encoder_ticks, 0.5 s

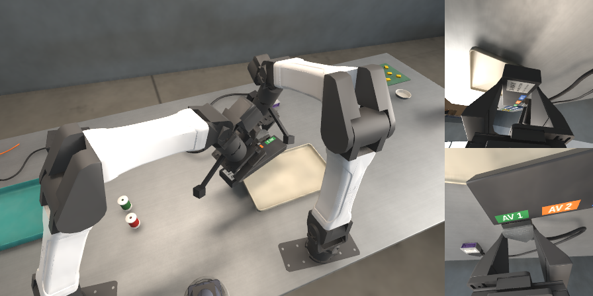R joints 8 14 99 51 84 -18, 417 -245 75, 26 15 -95, -45 89 1, 49. L joints 63 31 75 46 91 -1, 284 -128 81, 23 -40 -89, 89 46 3, 56. Camera -84 -16 641, 63 -13 -76, -21 -98 0
2138,2206,3172,2630,3000,1842,49,2764,2403,2906,2569,3088,2041,56

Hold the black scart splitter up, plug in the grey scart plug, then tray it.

2133,2193,3189,2626,2991,1835,39,2764,2403,2906,2569,3088,2041,45
